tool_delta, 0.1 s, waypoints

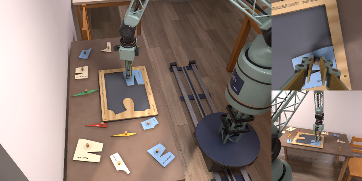R -40 1082 1131, 0 100 0, 19 0 98, 20. Camera 1123, 0 74 68, 100 0 0

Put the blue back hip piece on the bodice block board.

R500500499500499500501
